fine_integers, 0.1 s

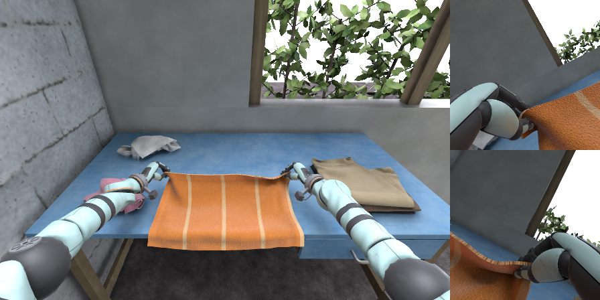R 781 -218 893, 55 44 -71, 79 0 62, 0, tips 13 39 105, 19 44 106, 3 41 105. L 788 215 890, 56 -44 -71, -79 -1 -62, 0, tips 11 -38 103, 19 -45 105, 3 -43 104. Base. Head 0 24. Camera 158 -1 1387, 85 0 -53, 0 -100 0
78087,-21774,89284,18008,21117,11255,0,1345,3874,10456,1888,4442,10622,343,4082,10534,78819,21485,89032,-18065,21039,-11234,0,1084,-3816,10262,1891,-4458,10515,252,-4262,10405,0,0,0,15,4218

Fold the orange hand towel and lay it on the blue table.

76878,-21912,89495,17886,20949,11239,0,1945,7894,7560,1337,1336,8664,528,2612,9631,77298,21636,89318,-17943,20868,-11214,0,1893,-7281,7788,1510,-1880,8932,456,-3087,9723,-11,-3,-1,17,4219
